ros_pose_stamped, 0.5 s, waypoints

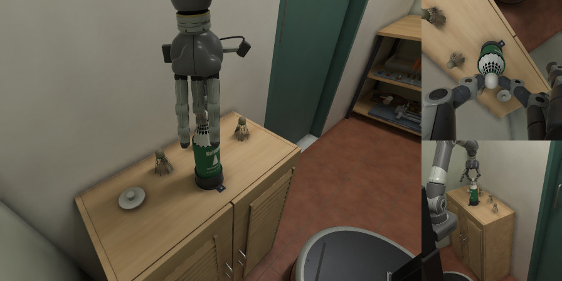R 629 180 242, 0 0 -100, -50 87 0, 20, tips 0 -23 175, 30 98 176, 0 20 178, -30 98 176. Camera 375 523 515, 43 -63 -65, -85 -53 -6
pose: {position: {x: 0.6290, y: 0.1800, z: 0.2420}, orientation: {x: -0.258, y: 0.966, z: 0.000, w: 0.001}}
gripper: {position: 0.0200}
thumb: {thumb_x: 0.0000, thumb_y: -0.0233, thumb_z: 0.1754}
index: {index_x: 0.0303, index_y: 0.0979, index_z: 0.1755}
middle: {middle_x: 0.0000, middle_y: 0.0199, middle_z: 0.1777}
ring: {ring_x: -0.0303, ring_y: 0.0979, ring_z: 0.1755}

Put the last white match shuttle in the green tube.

pose: {position: {x: 0.6288, y: 0.1794, z: 0.1812}, orientation: {x: -0.259, y: 0.966, z: 0.000, w: 0.001}}
gripper: {position: 0.0056}
thumb: {thumb_x: 0.0000, thumb_y: -0.0146, thumb_z: 0.1727}
index: {index_x: 0.0303, index_y: 0.0978, index_z: 0.1756}
middle: {middle_x: 0.0000, middle_y: 0.0061, middle_z: 0.1731}
ring: {ring_x: -0.0303, ring_y: 0.0979, ring_z: 0.1756}
